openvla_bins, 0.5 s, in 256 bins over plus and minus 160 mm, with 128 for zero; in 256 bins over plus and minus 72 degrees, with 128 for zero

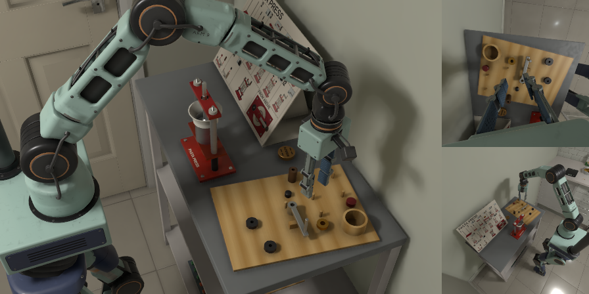R 212 79 1253, 1 71 71, -75 47 -47, 43. Base. Camera 1089, -1 -71 -71

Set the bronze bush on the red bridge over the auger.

147 178 152 128 129 129 80 128 128 128
